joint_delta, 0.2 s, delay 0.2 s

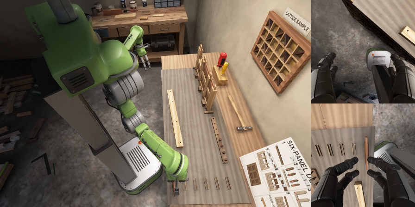R joints 87 -40 58 93 125 146 -108, 112 -468 155, 6 2 -100, -80 60 -4, 21, tips 18 -19 147, 18 18 146, -18 18 147, -18 -18 147. L joints 19 -32 85 59 61 -149 132, 425 314 230, 0 0 -100, 0 -100 0, 126, tips 18 74 147, 18 -74 147, -18 -74 147, -18 74 147. Torso joints 823. Base. Camera -31 -602 989, 31 54 -78, 81 -58 -8

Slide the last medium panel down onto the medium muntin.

R504507476503498456503501t500500500i500500500m500500500r500501500 B500500500
